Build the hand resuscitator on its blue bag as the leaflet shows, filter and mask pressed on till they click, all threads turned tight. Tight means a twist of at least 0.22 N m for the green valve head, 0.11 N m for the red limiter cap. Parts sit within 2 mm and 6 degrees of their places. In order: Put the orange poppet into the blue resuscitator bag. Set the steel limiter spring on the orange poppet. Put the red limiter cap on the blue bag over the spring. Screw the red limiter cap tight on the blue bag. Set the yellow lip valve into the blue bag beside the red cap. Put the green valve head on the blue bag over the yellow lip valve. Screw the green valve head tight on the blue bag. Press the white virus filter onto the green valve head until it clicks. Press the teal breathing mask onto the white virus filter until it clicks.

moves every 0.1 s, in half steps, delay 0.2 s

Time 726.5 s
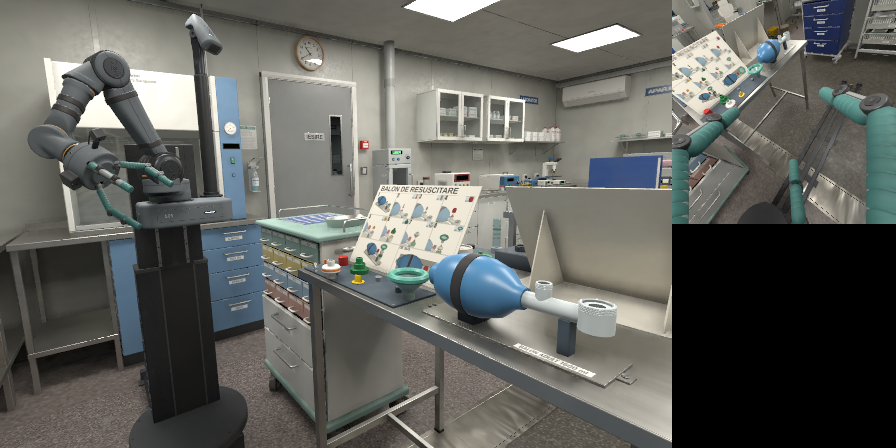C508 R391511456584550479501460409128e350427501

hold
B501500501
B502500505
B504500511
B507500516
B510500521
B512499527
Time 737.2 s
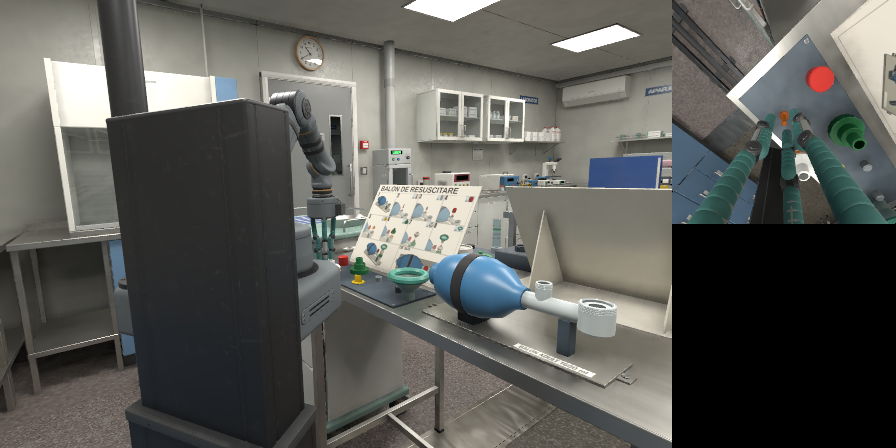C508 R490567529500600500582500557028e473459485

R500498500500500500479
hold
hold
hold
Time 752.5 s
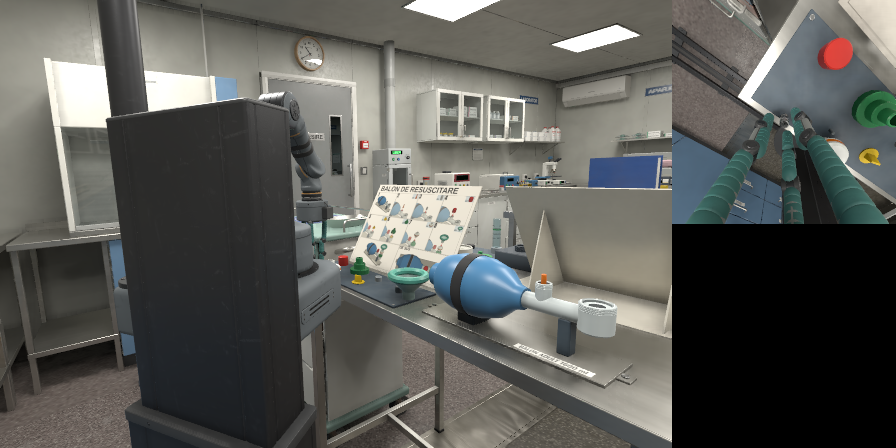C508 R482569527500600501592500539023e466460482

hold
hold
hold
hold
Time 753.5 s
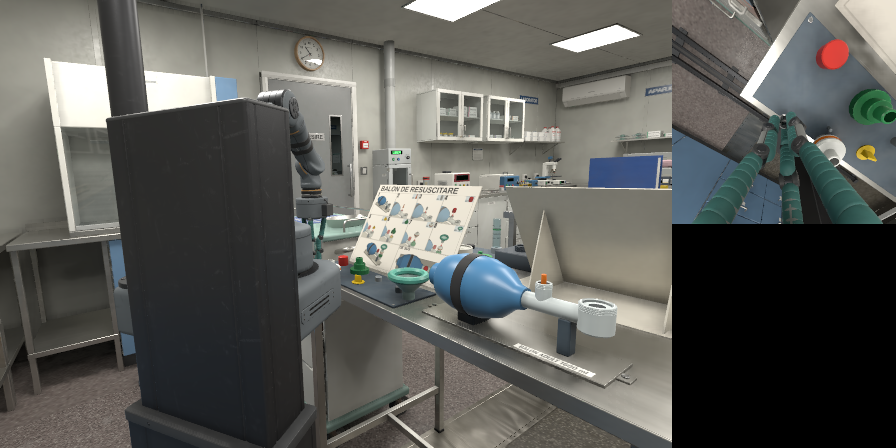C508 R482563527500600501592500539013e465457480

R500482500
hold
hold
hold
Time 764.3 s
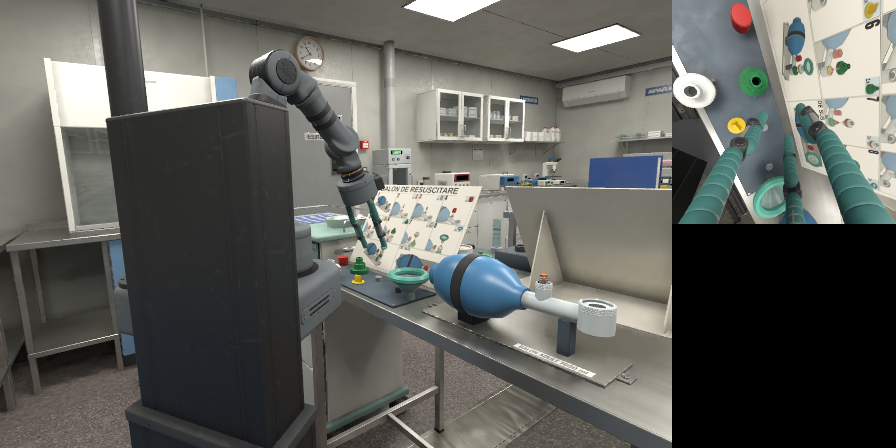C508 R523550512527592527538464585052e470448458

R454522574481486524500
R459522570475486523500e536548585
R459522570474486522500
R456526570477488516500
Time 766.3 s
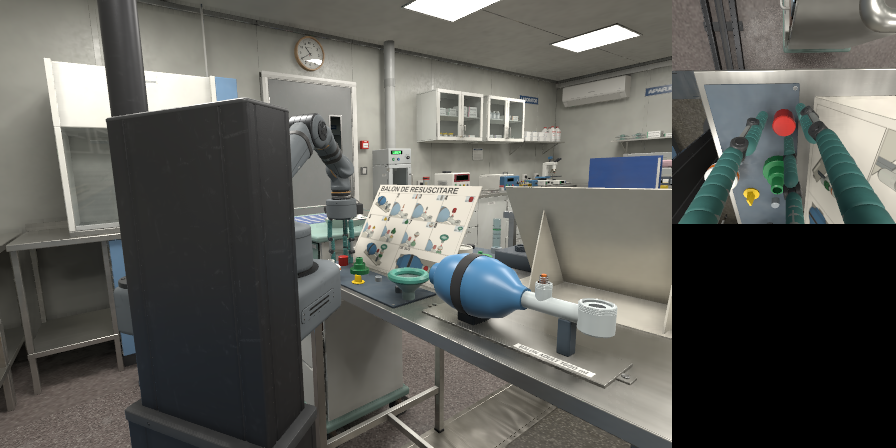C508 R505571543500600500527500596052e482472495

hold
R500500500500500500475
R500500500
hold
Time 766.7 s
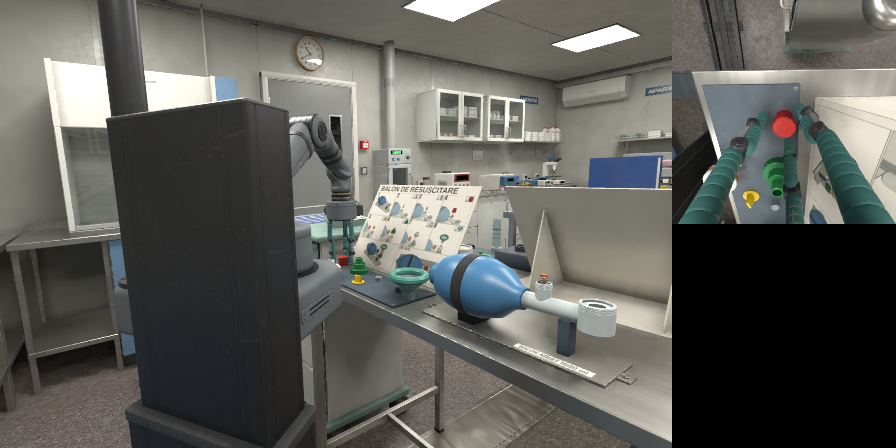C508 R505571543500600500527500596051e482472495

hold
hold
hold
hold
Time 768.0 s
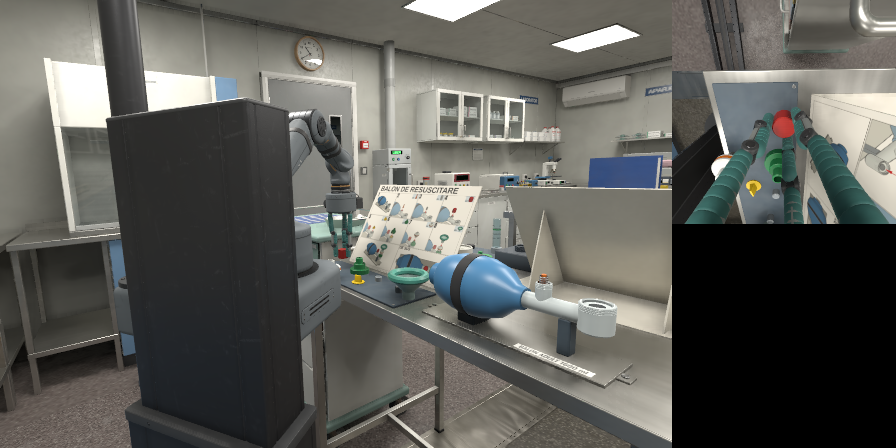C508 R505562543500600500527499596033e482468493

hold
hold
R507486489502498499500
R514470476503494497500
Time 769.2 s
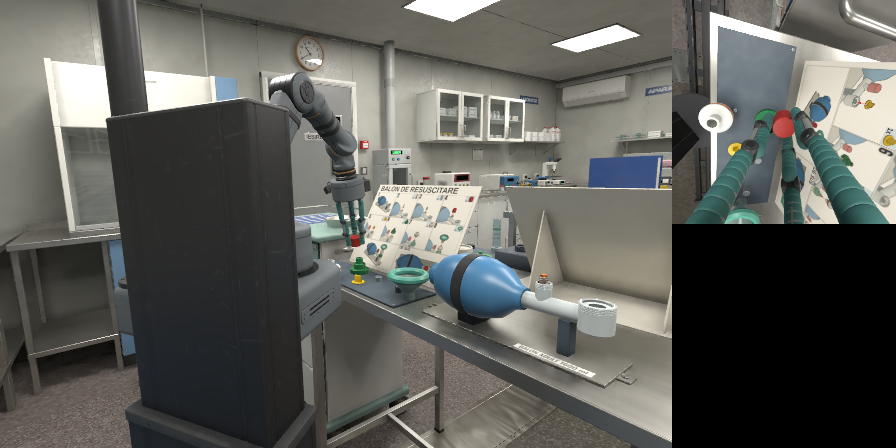C508 R517550523518595524499476597033e473450466

R544482428497476474500
R548480419489472478500
R551478417483472483500
R552478416480472485500
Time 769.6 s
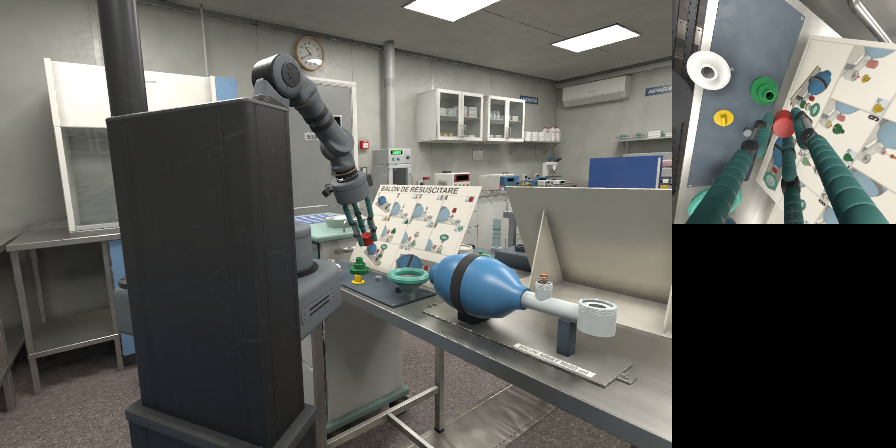C508 R525547510530591529479477595033e469445454

R550476415477472485500
R548476414476472486500
R548476414477472488500
R550476415476472489500
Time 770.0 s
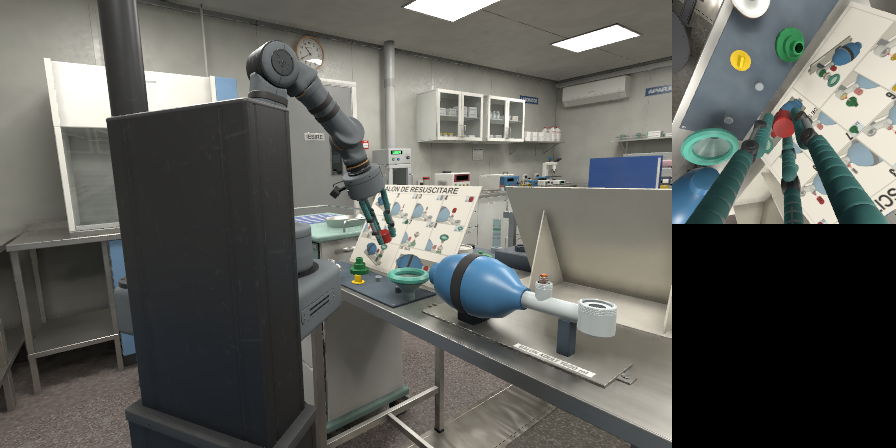C508 R535542492535591523457493590033e468442447

R550476415476472489500
R550476415474472490500
R548476414475472492500
R550476413475472492500
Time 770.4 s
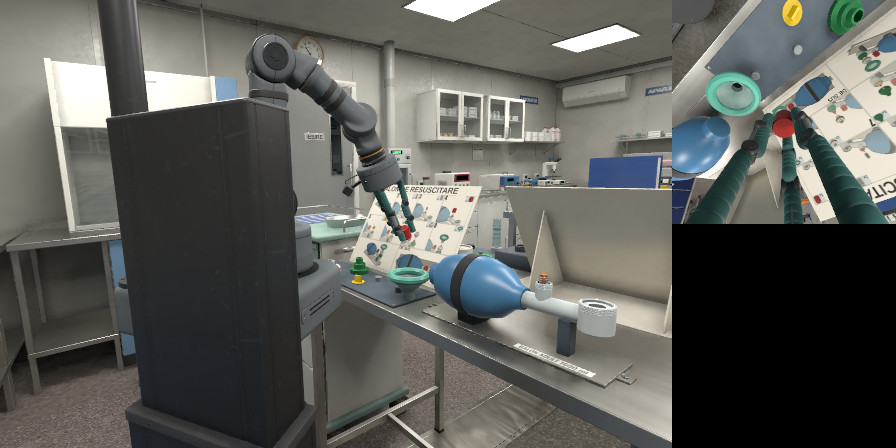C508 R545537474539591516439512578033e469442444

R550476413474472493500
R548478414472472494500
R548482414473472496500
R550484413473472496500
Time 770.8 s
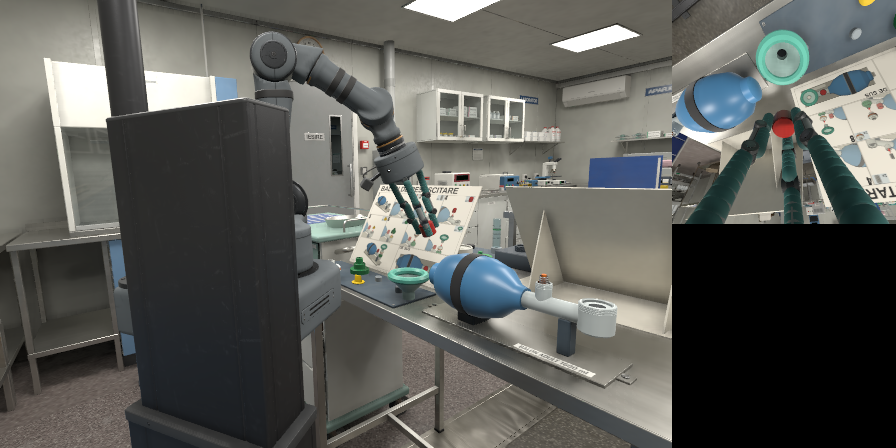C508 R556532455541591508425529560033e472442443

R550486413475472497500
R550488413475472497500
R548494414476472502500
R547498415477472506500
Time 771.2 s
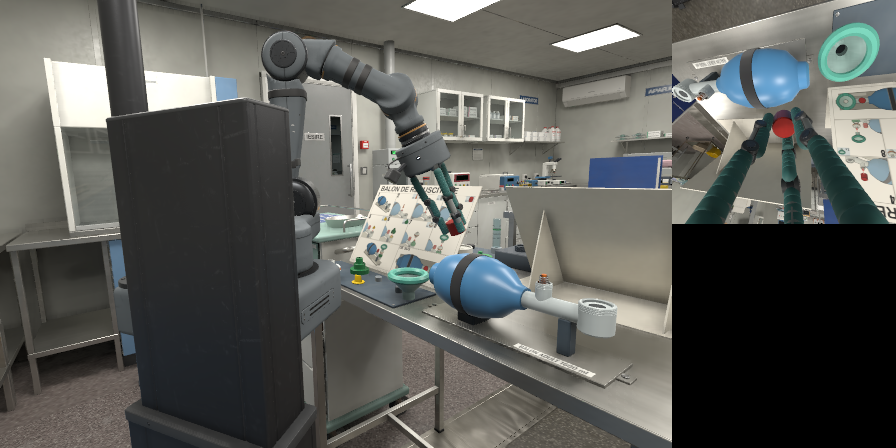C508 R567528434542591499415540533033e481442442

R542502422481472515500e577510481
R535504430485476523500e588516475
R530510436489478527500
R531512441494478528500
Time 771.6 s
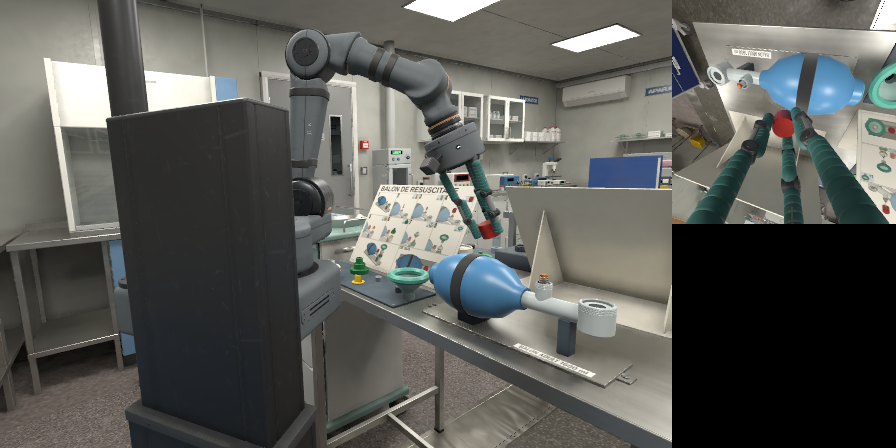C508 R576528419534594494407535512033e498443437

R531518443498476530500
R528522443503476529500
R527532444506480526500
R526540450506484521500
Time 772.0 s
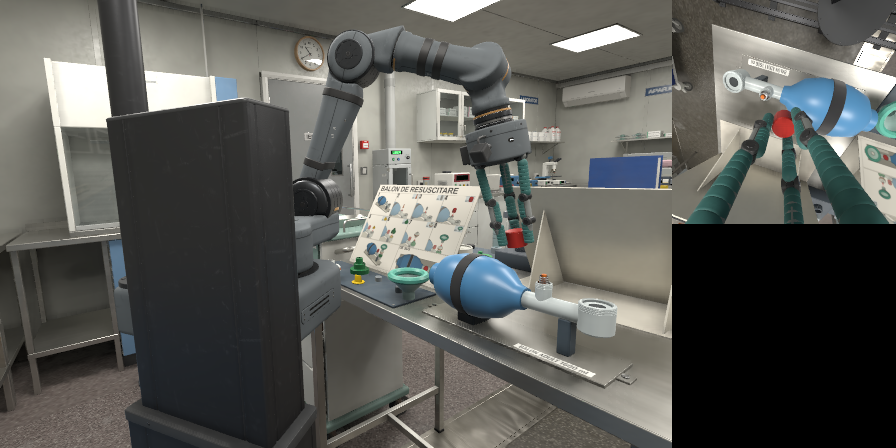C508 R582531406514599495401514495033e520448428

R521544465505488512500
R509540482502494506500
R501522494
R500506500
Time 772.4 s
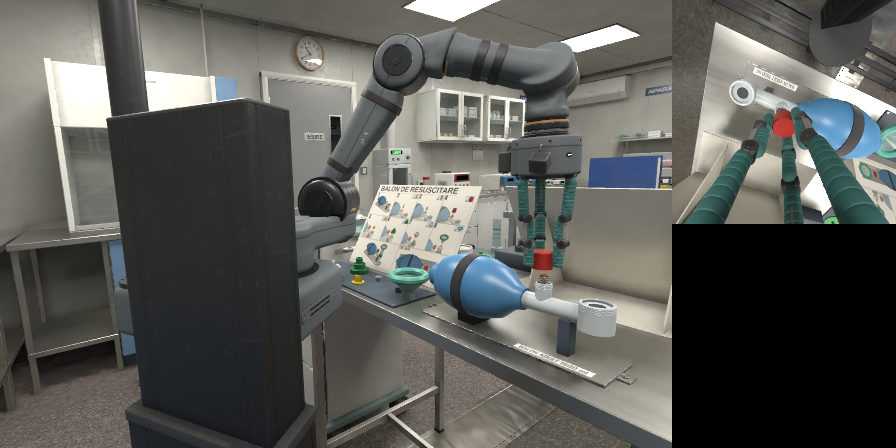C508 R587540397500600500401500484033e534454419

hold
hold
R500504500
R500510500
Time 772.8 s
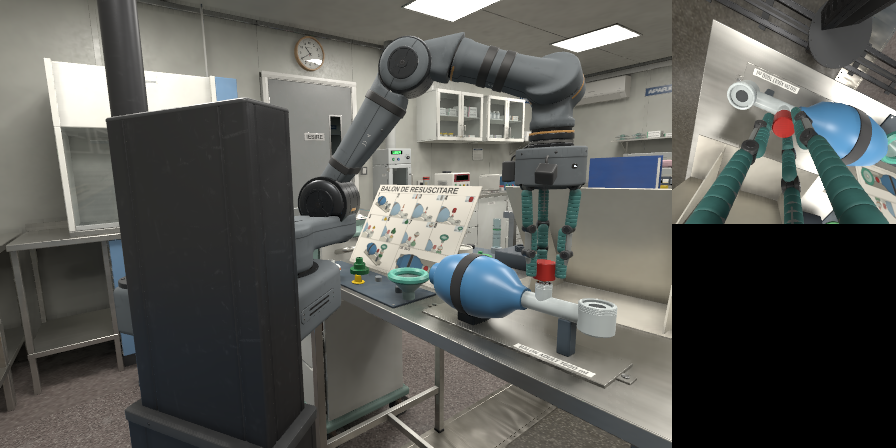C508 R587541397500600500401500484033e534454419

R500510500
R500508500
R500506500
R500504500
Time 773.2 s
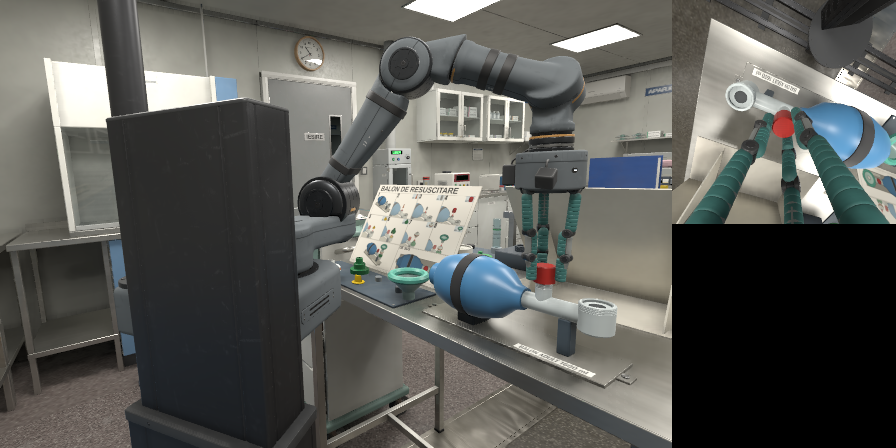C508 R587543397500600500401500484033e534455419

R500502500
R500502500500504500500
R500502500500522500500
R500502500500546500500
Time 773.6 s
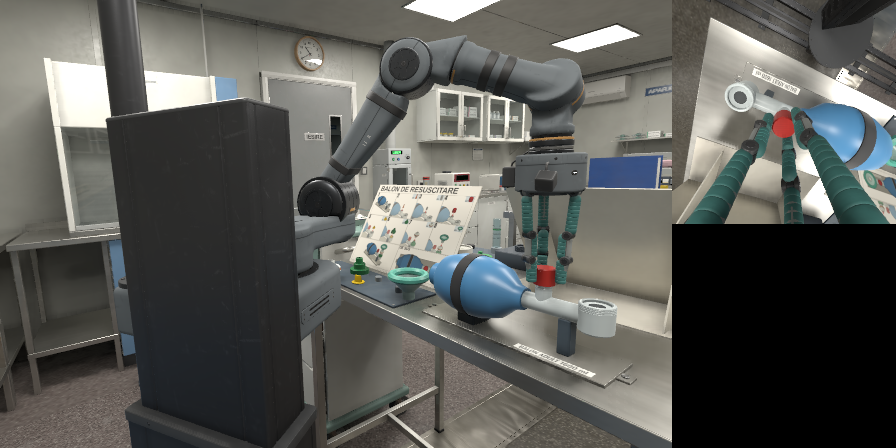C508 R587544396500600500401500485033e535455419

R500502500500572500500
R500502500500594500500
R500502500500602500500
R500502500500604500500
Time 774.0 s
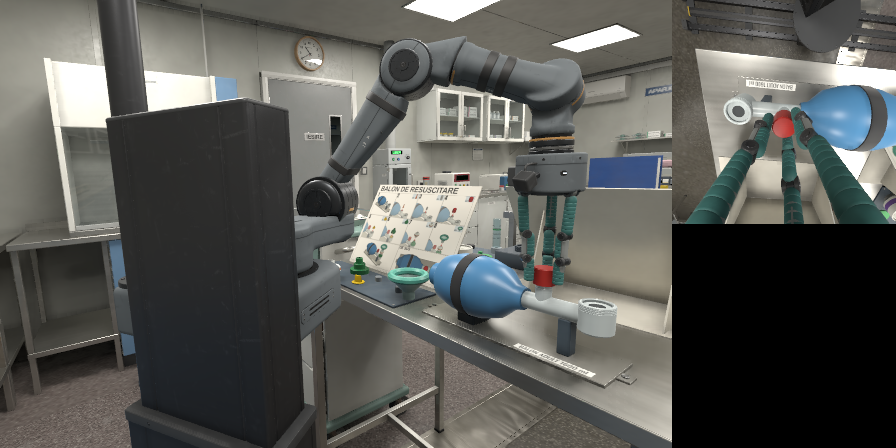C508 R587544396500600500410500543033e534455419

R500502500500604500500e500514503
R500502500500604500500
R500502500500604500500
R500502500500606500500
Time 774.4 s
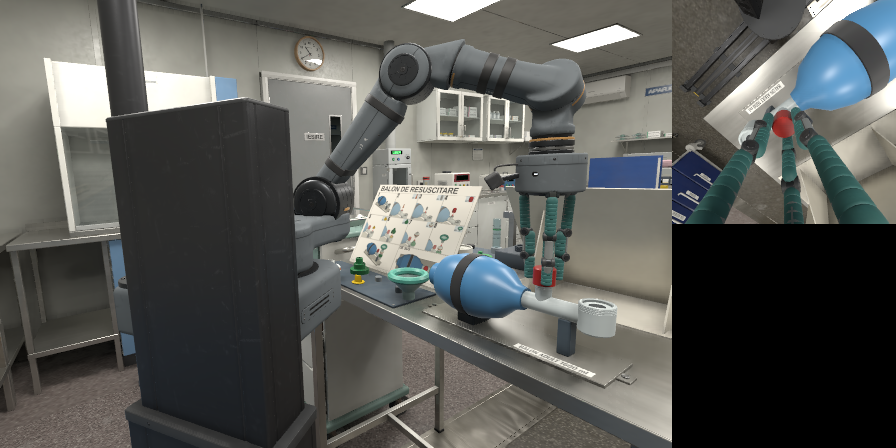C508 R587544396500600500466500594033e534457420

R500502500500604500500
R500502500500604500500
R500502500500604500500
R500502500500604500500
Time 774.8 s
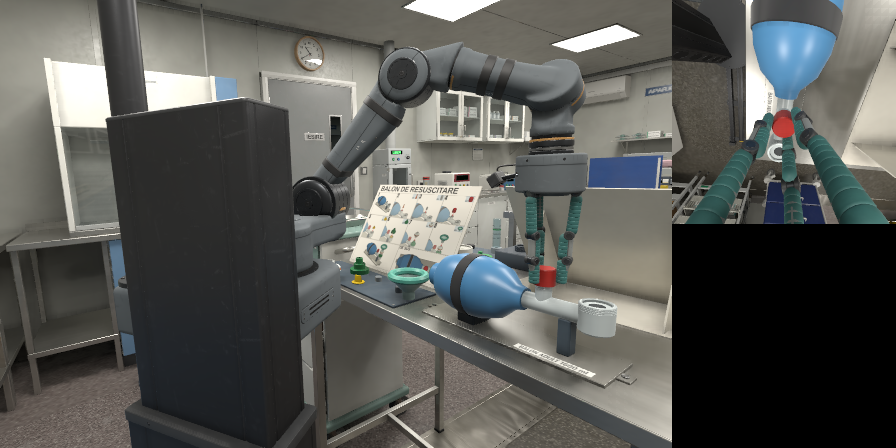C508 R587544396500600500532500595033e534458420

R500502500500604500500
R500502500500604500500
R500502500500604500500
R500502500500604500500e498514501
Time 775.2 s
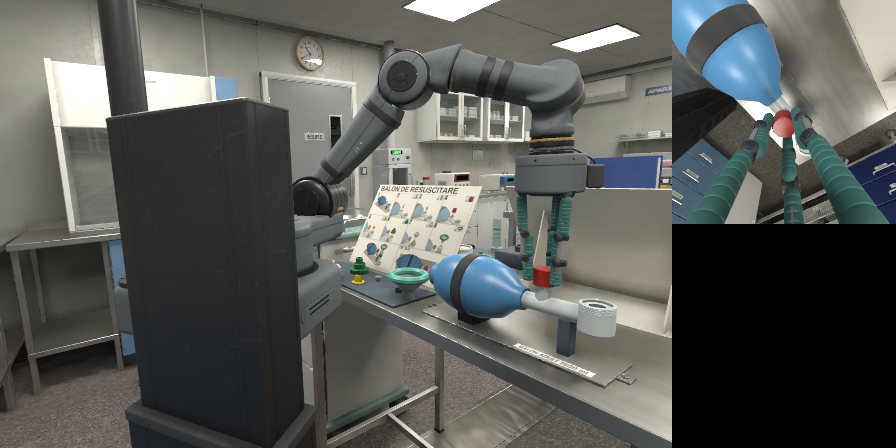C508 R587544396500600500590500544033e534460420

R500504500500604500500
R500504500500604500500
R500504500500604500500
R500504500500604500500
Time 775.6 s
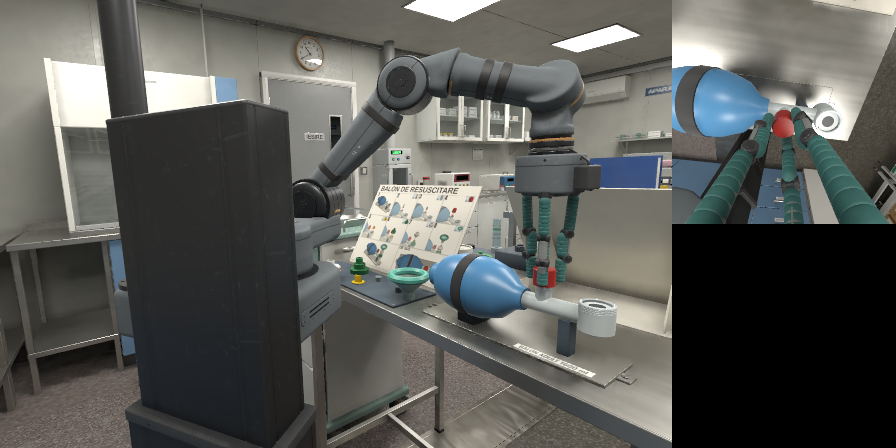C508 R587544396500600500592500461033e534462420

R500504500500606500500
R500504500500604500500
R500504500500604500500
R500504500500604500500
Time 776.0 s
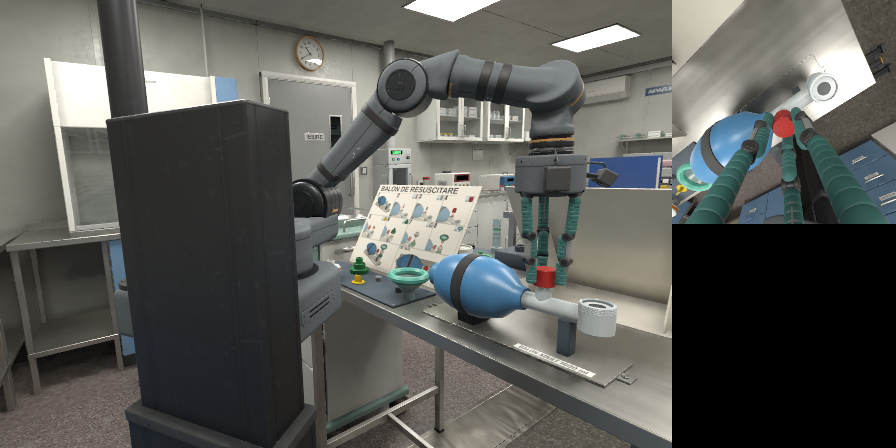C508 R587544396500600500546500411033e533463420

R500504500500604500500e499514498
R500504500500600500500
R500504500500584500500
R500504500500562500500
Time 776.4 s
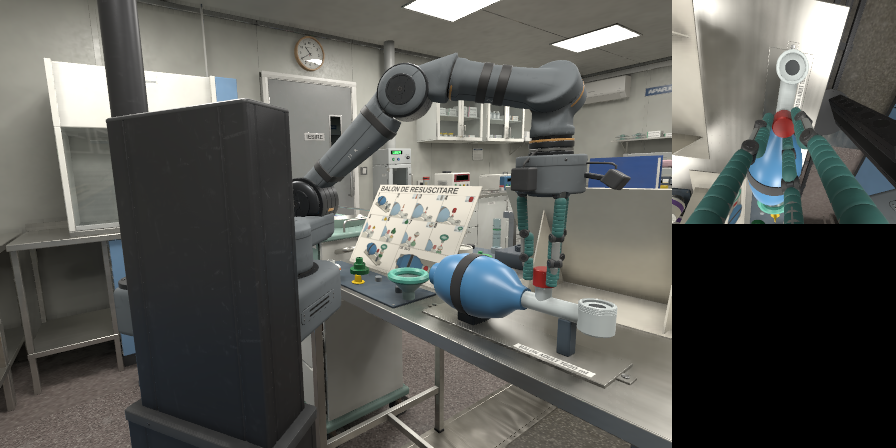C508 R587544396500600500464500407033e533465420

R500504500500532500500
hold
hold
R500500500500500500500
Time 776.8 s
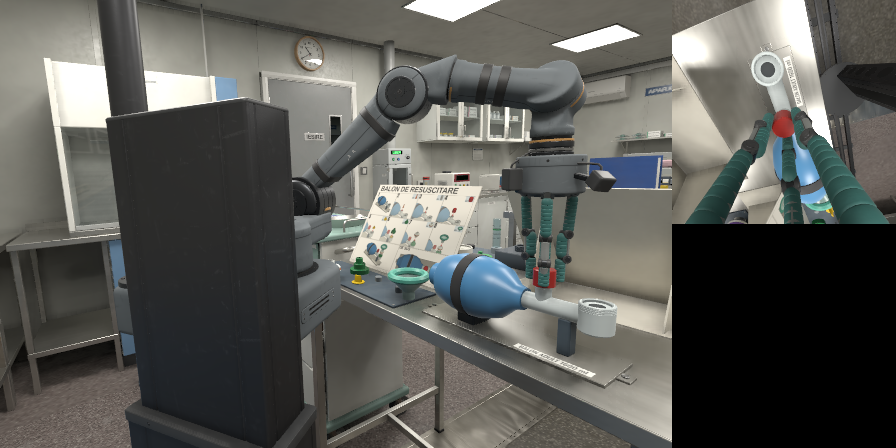C508 R587544396500600500446500416033e533466420

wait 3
R500502500500478500510
R500502500500450500509
R500502500500422500500
R500500500500402500500
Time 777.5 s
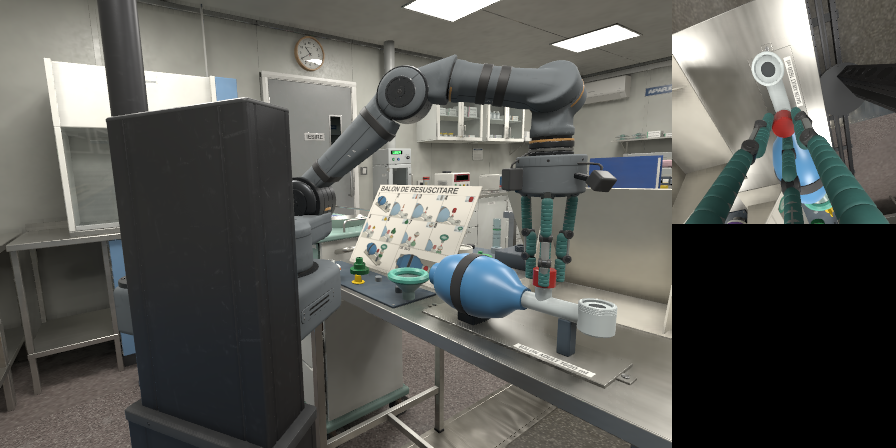C508 R587545396500600500461500408037e533465420

R500500500500392500500
R500500500500390500500
R500500500500390500500
R500500500500390500500
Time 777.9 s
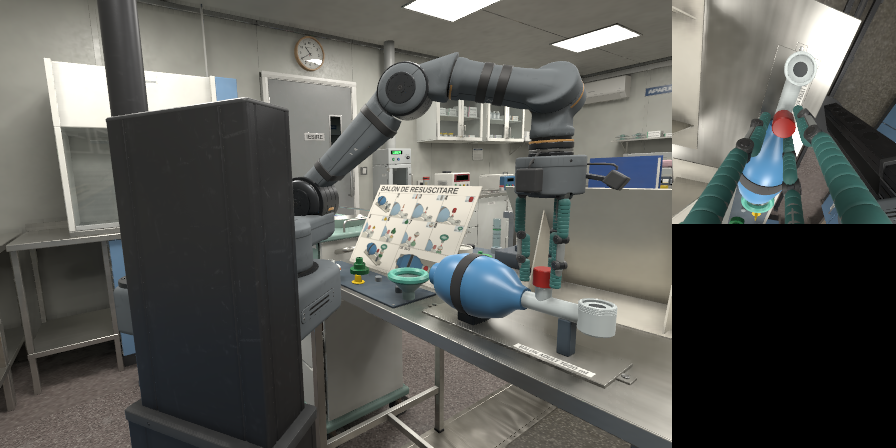C508 R587545397500600500526500403042e533463420

R500500500500390500500
R500500500500390500500
R500500500500390500500e500500500
R500500500500390500500
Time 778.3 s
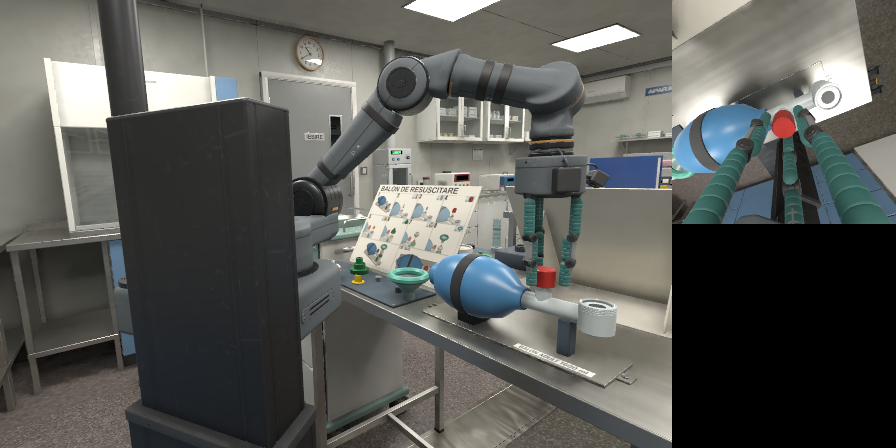C508 R587545397500600500593500463042e534461420

R500500500501390502500
R500500500501390502500
R500500497500390500500
R500500500500390500500
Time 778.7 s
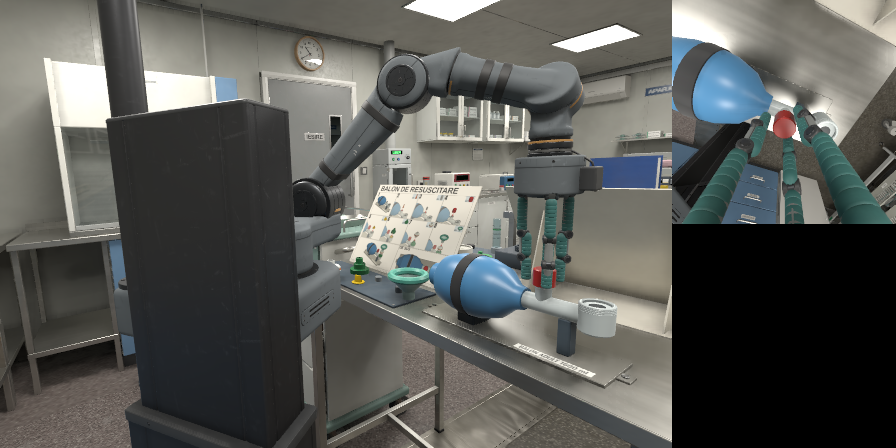C508 R587545396500600500590500543042e534460420

R500500500500388500500
R500500500500390500500
R500500500501390502500
R500500500501390502500
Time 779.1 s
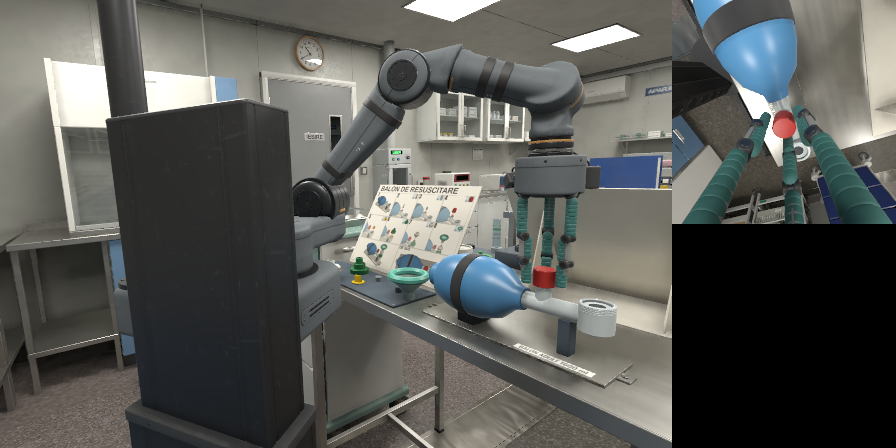C508 R587545396500600500540500592042e534458420

R500500500500390500500
R500500500500390500500
R498500501500388500500e498498501
R500500500500390500500
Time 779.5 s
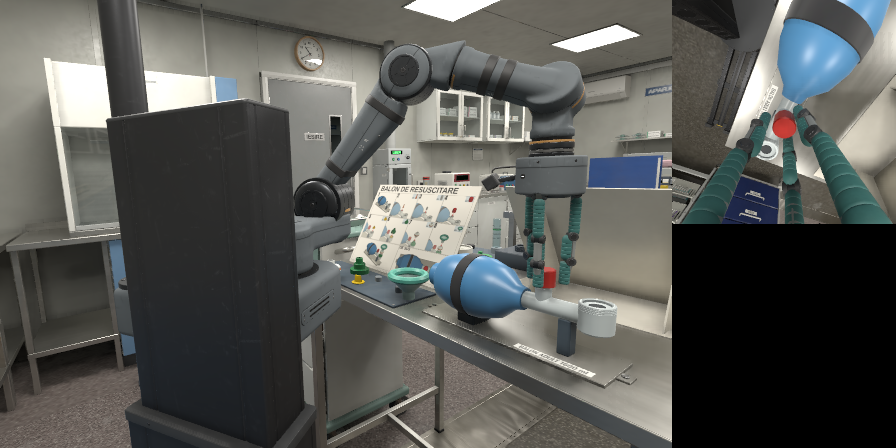C508 R587545397500600500460500592042e534456419

R500500500500390500500
R500500500500390500500
R500500500500390500500
R500500500500394500500
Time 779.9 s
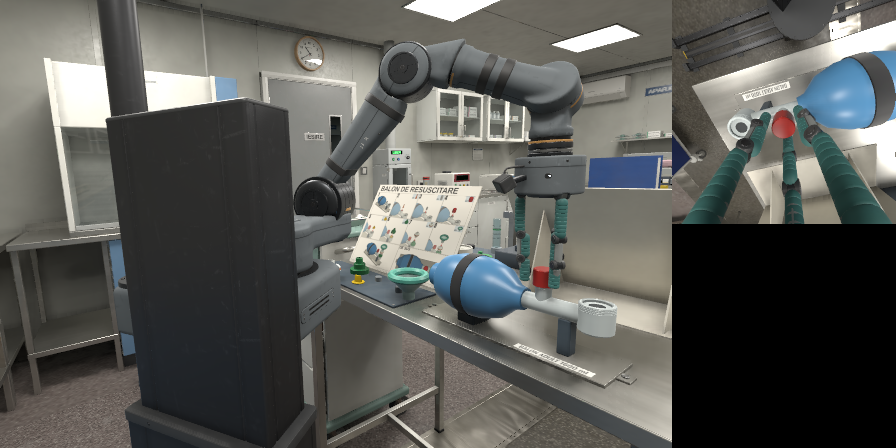C508 R587545396500600500406500533042e534455419

R500500500500412500500
R500500500500442500484
R500500500500488500500
R500500500500534500500
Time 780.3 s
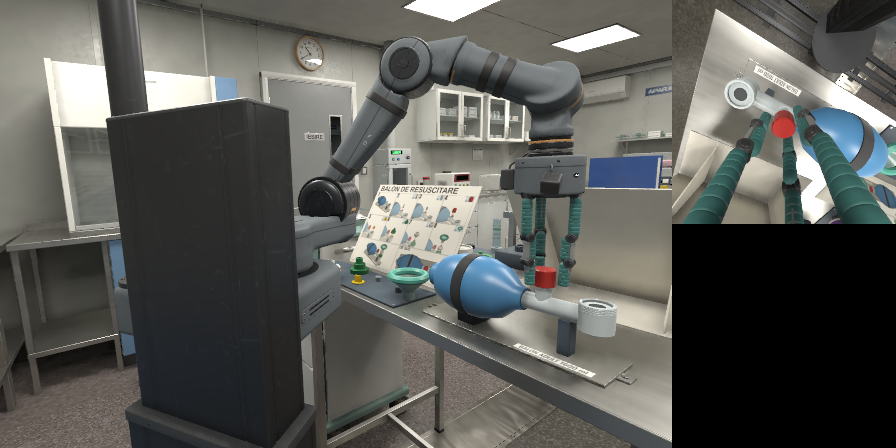C508 R587545397500600500408501461042e535454419

R500500500500576500500
R500500500500602500500
R500500500500610500500e503514503
R500500500501612502492
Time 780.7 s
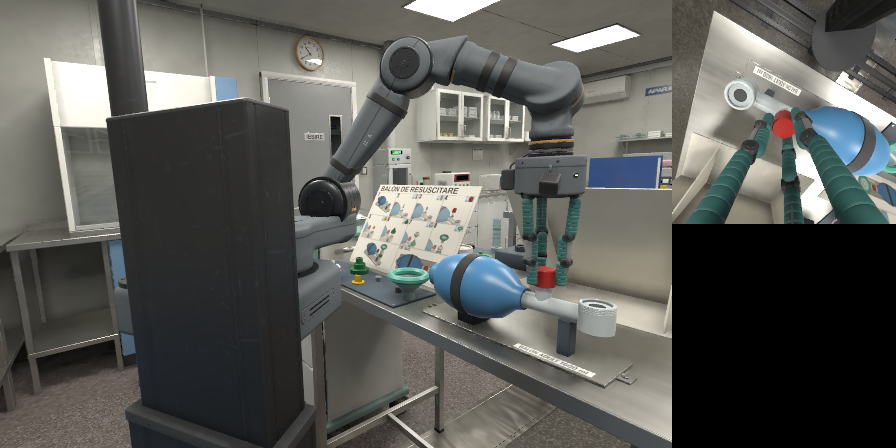C508 R587545396501600500400501497033e534455419

R500500500500612500500
R500500500500614500500
R500500500500614500500
R500500500500612500500
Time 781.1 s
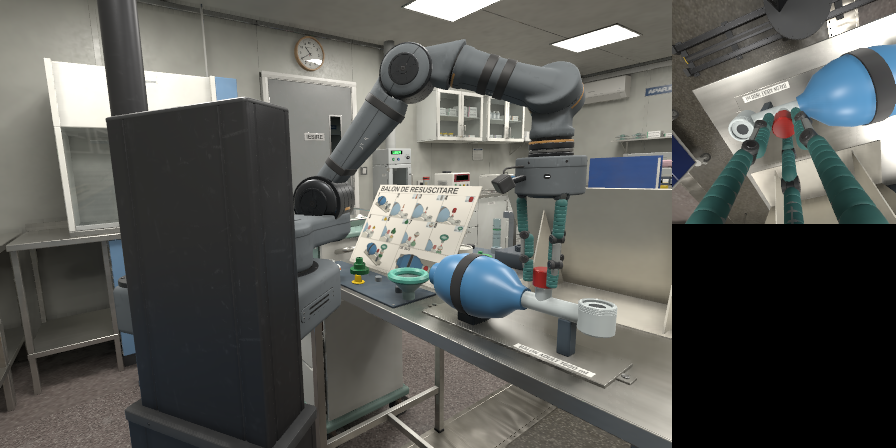C508 R587545396500600500439500579032e534457419

R500500500500612500500
R500500500500612500500
R500500500500612500500
R500500500500610500500e497512503
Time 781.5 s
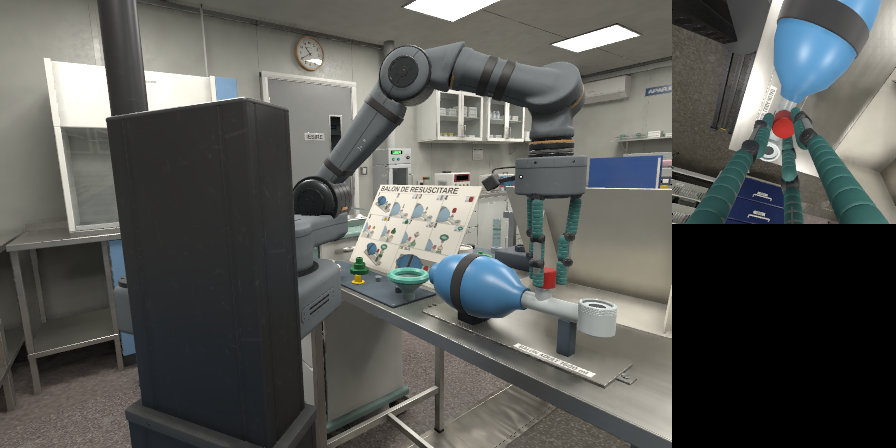C508 R587545396500600500518500598032e534458420

R500500500500612500500
R500500500500612500500
R500500500500612500500
R500500500500612500500
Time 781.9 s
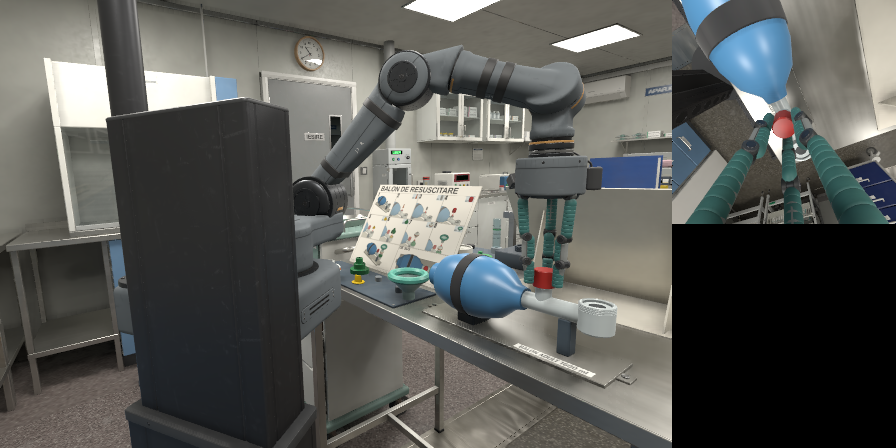C508 R587545396500600500579500562032e534460420

R500500500500612500500
R500500500500612500500
R500500500500612500500
R500500500500612500500
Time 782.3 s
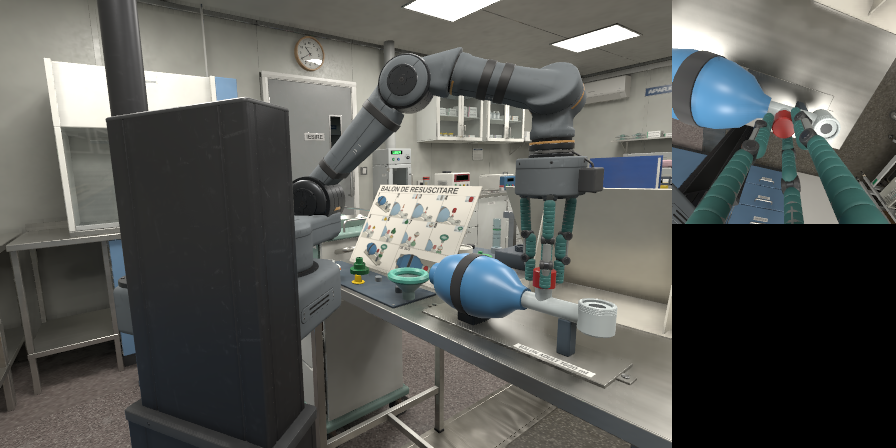C508 R587545396500600500596500473032e534461420

R500500500500612500500
R500500500500612500500
R500500500500612500500
R500500500500614500500e497516500
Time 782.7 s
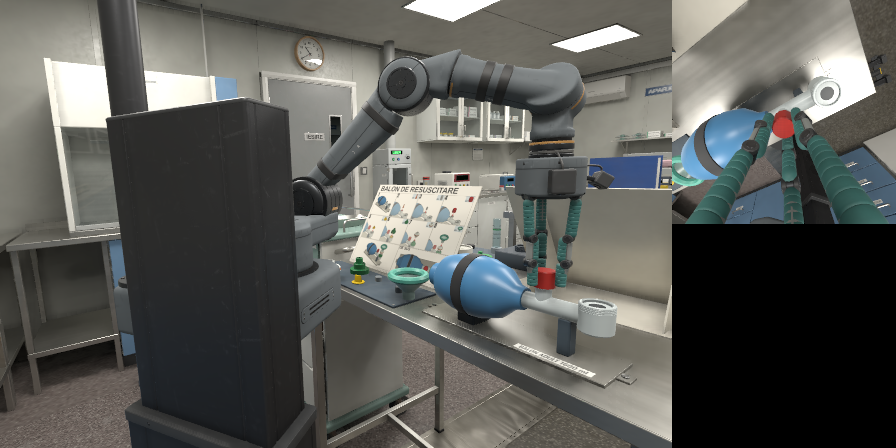C508 R587545396500600500545500411032e534462420

R500500500500612500500
R500500500500608500500
R500500500500586500500
R500500500500562500500
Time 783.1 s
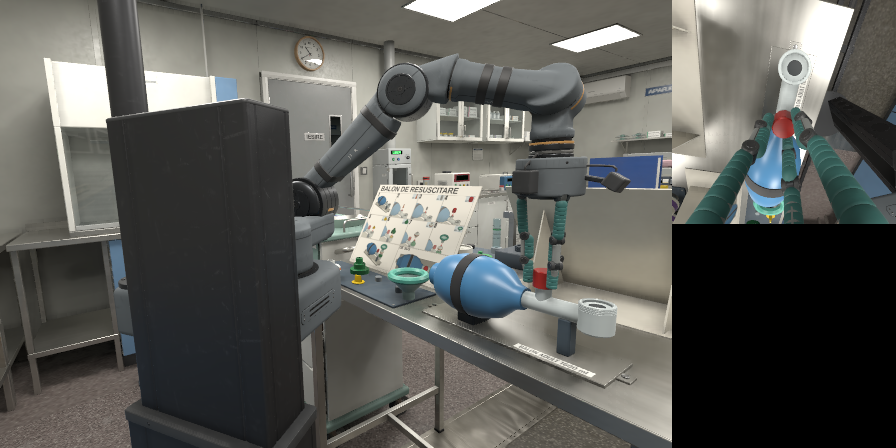C508 R587545396500600500474500404032e533465420

R500500500500534500500
R500500500500512500500
hold
hold
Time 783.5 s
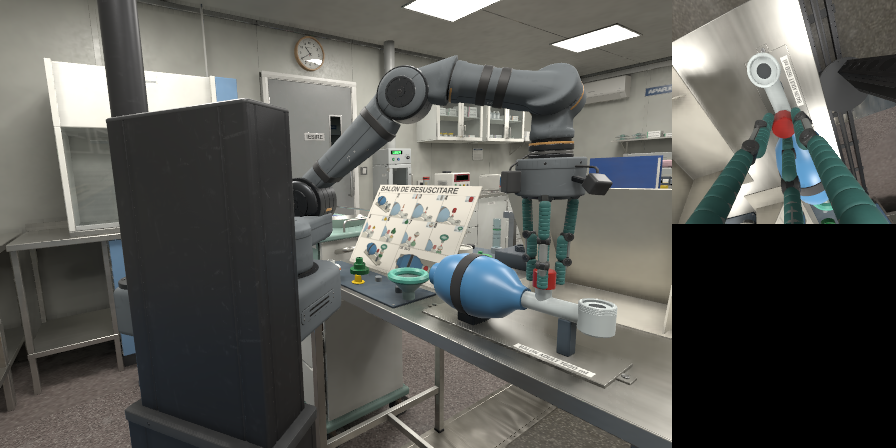C508 R587545396500600500439500421032e533466420

R500500500500478500510
R500500500500452500500
R500500500500430500500
R500500500500414500500
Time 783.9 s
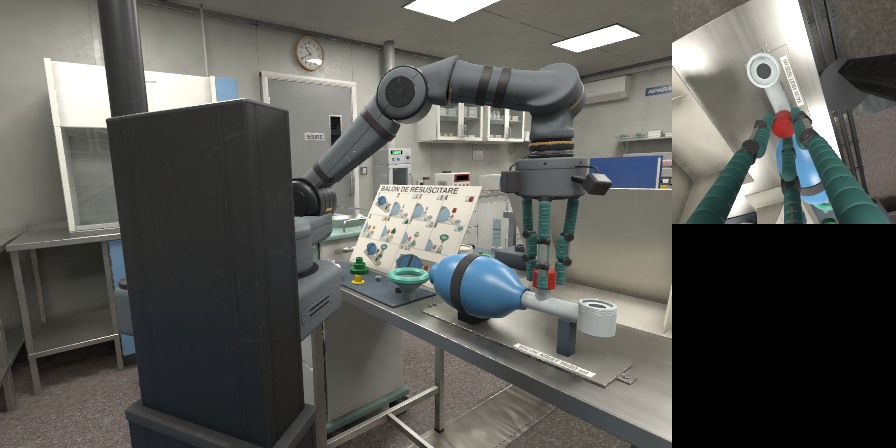C508 R587545397500600500448500415035e533465420

R500500500500408500500
R500500500500406500500
R500500500500406500500
R500500500500406500500e499500498
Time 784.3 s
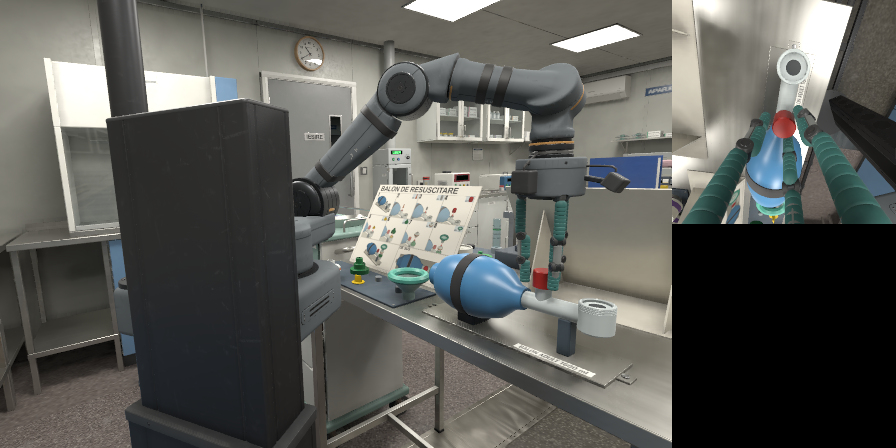C508 R587545396500600500517500401042e534463420

R500500500500406500500
R500500500500406500500
R500500500500406500500
R500502500500406500500
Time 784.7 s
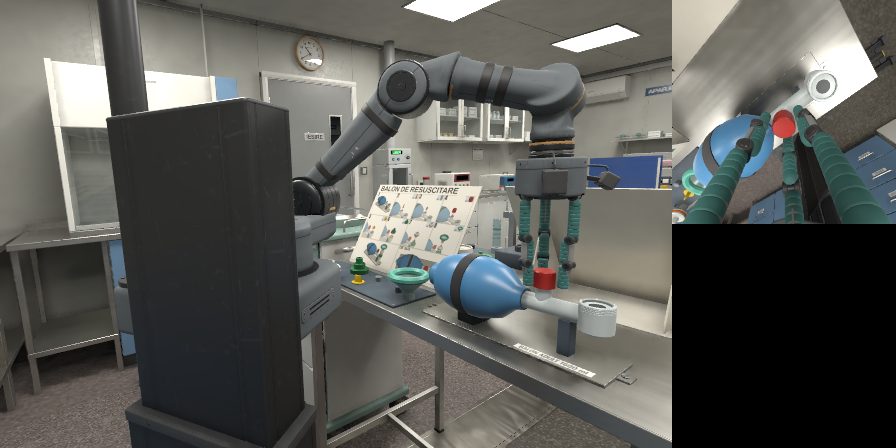C508 R587545396500600500571500430042e534463420

R500500500500406500500
R500498500500410500500
R500500500500424500500
R500500500500444500483
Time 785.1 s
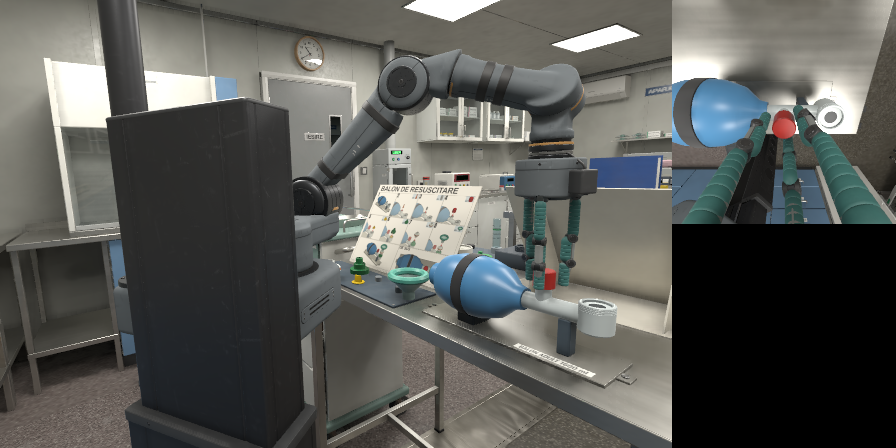C508 R587545397500600500600500491042e534461420

R500500500500488500500
R499500498500534500500
R500500500500566500500
R500500500500580500500
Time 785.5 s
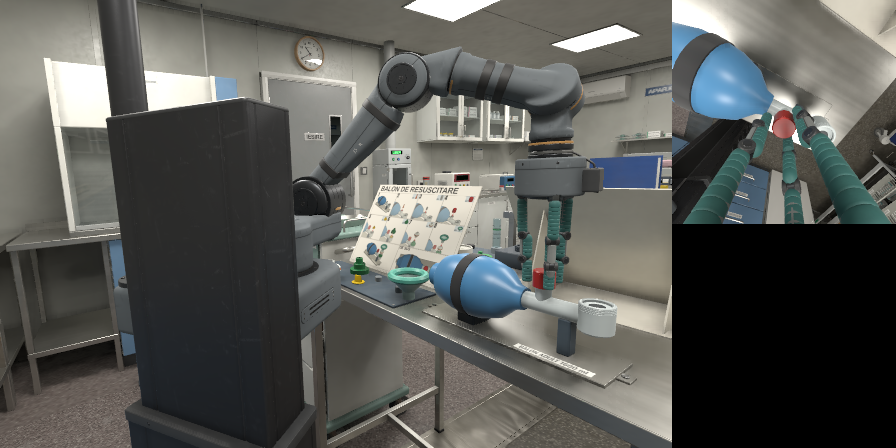C508 R587545397500600500599500517033e534460420

R500500500500586500500
R500500500500586500500
R500500500502586499500
R500500500502582499500
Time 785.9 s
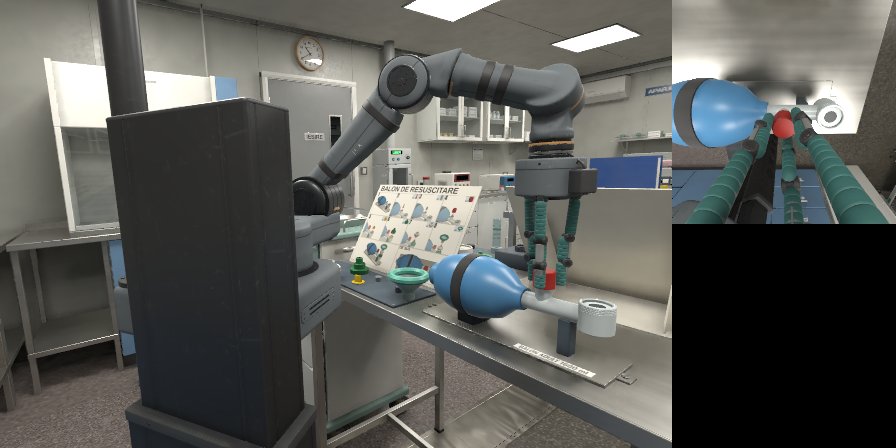C508 R587545397500600500591500459032e534461420

R500500500500566500500
R500500500500550500500
R500500500500542500500
R500500500500540500500
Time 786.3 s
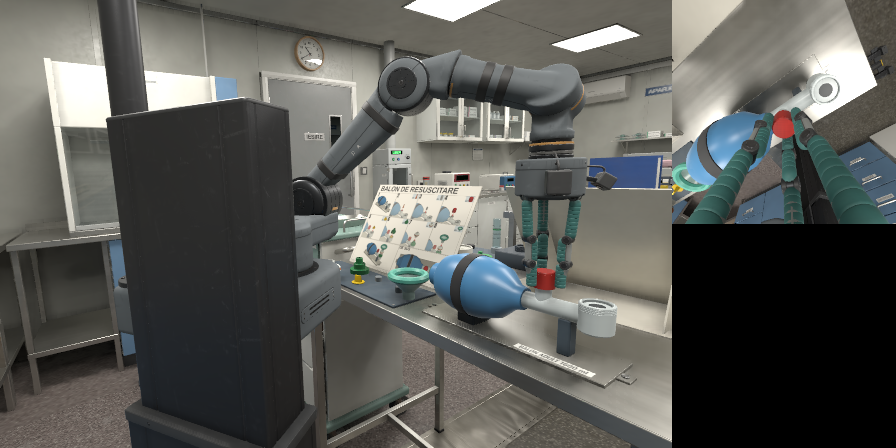C508 R587545396500600500557500418032e534462420

R500500500500540500500e494514499
R500500500500540500500
R500500500500540500500
R500500500500540500500
